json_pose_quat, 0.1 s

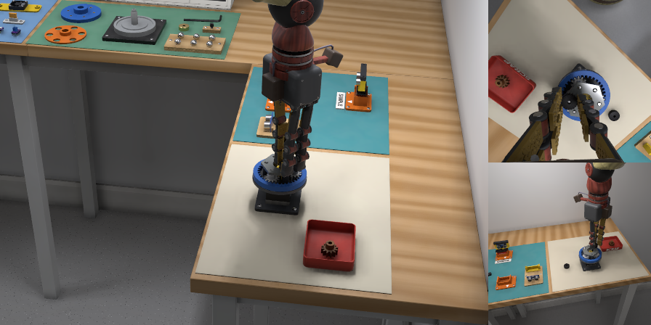R 727 211 105, 0 0 -100, -66 75 0, 22. Camera 754 -922 849, -7 83 -56, 99 10 2
{"arm": {"position": [0.727, 0.211, 0.105], "rotation": [0.001, -0.353, 0.936, 0.001], "gripper": 0.022}}

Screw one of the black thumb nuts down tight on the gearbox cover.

{"arm": {"position": [0.727, 0.211, 0.103], "rotation": [0.001, -0.348, 0.938, 0.001], "gripper": 0.037}}
